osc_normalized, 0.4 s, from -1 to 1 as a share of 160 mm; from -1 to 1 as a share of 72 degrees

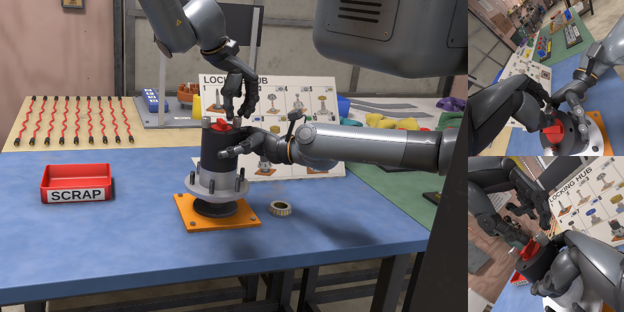R 479 18 164, 41 87 -26, 91 -42 0, 77, tips 17 1 124, 28 94 125, 6 95 125, -17 94 121. L 471 -14 243, 1 1 -100, -16 99 1, 25, tips 16 -26 123, 25 -68 125, 6 -67 124, -13 -40 66. Base. Camera -294 539 505, 76 -55 -36, -56 -83 8

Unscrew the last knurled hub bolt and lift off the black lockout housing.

[0.000, 0.000, 0.000, 0.000, 0.000, 0.000, -0.30, 0.000, 0.000, 0.000, 0.000, 0.000, 0.000, 0.000, 0.000, 0.000, 0.000, 0.000, 0.000, 0.006, 0.003, -0.001, -0.003, 0.001, -0.667, 0.48, 0.000, 0.000, 0.000, 0.000, 0.000, 0.000, 0.000, 0.000, 0.000, 0.000, 0.000, 0.000, 0.000, 0.000, 0.000]
